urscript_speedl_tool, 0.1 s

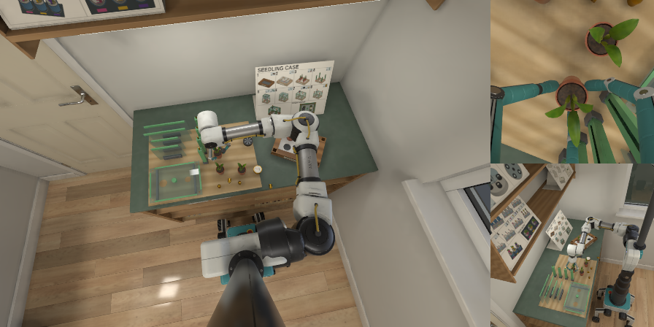R -148 951 426, 0 100 0, -99 0 -15, 42, tips 0 -28 199, 23 13 199, -23 14 199. Base. Camera 1031, 0 93 36, 100 0 0

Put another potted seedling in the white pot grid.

speedl(in_tool([0.019, -0.089, -0.101, -0.02, 0.00, -0.09]), a=5)
rq_move(215)
set_thumb([0.000, 0.000, 0.000])
set_index([0.000, 0.000, 0.000])
set_middle([0.000, 0.000, 0.000])
set_base([0.000, 0.000, 0.00])
